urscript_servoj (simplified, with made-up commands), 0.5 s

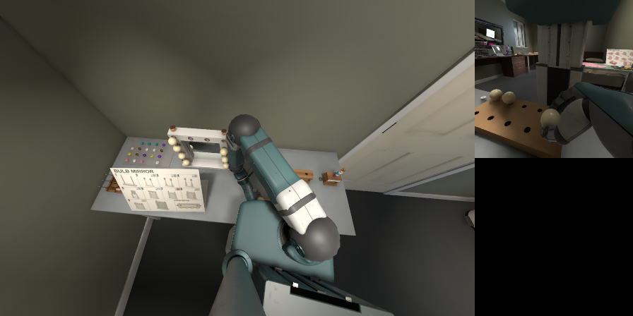R joints -44 74 104 62 -131, 225 109 79, -4 -67 -74, -98 -10 15, 31, tips 15 23 124, 21 70 125, 4 70 125. Torso joints 797. Base. Head 12 62. Camera 3 187 950, 46 10 -88, 22 -98 0
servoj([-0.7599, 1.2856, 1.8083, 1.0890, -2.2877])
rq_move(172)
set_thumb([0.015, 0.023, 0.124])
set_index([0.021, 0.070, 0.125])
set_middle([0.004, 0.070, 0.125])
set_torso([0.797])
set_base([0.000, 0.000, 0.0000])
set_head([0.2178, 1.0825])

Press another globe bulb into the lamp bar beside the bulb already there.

servoj([-0.7613, 1.2352, 1.8456, 1.1142, -2.2844])
rq_move(211)
set_thumb([0.017, 0.041, 0.120])
set_index([0.020, 0.059, 0.122])
set_middle([0.004, 0.065, 0.123])
set_base([0.000, 0.000, -0.0004])
